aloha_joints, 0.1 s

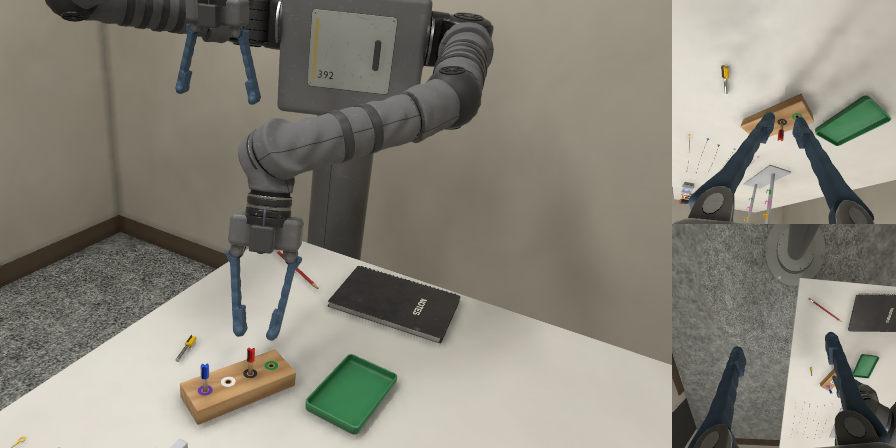R joints 97 54 -68 130 -120 138 -145, 354 -217 324, 0 0 -100, 13 99 0, 124. L joints 83 -3 -98 52 -132 83 -141, 696 -58 76, 34 1 -94, -4 100 0, 30. Camera 1349 80 574, -90 -5 -44, -10 99 9
[1.457, -0.049, -1.714, 0.914, -2.297, 1.442, -2.466, 0.24, 1.700, 0.946, -1.184, 2.272, -2.099, 2.413, -2.525, 1.00]

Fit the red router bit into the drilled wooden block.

[1.548, -0.004, -1.711, 1.044, -2.272, 1.530, -2.442, 0.24, 1.701, 0.945, -1.185, 2.272, -2.100, 2.414, -2.525, 1.00]
